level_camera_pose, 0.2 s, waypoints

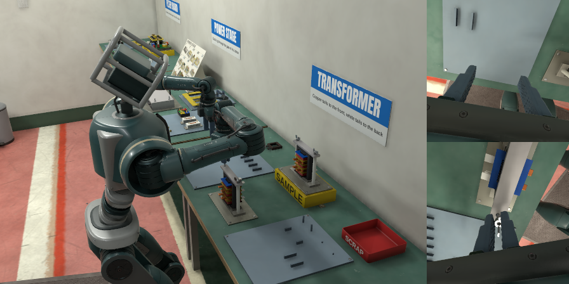R 18 797 1514, 0 100 0, -65 0 -76, 11. L -46 779 1745, 0 100 0, 34 0 -94, 67. Base. Camera 1776, -2 43 90, 100 4 0
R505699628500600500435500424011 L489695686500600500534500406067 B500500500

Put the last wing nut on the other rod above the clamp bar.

R505700628500600500422500437000
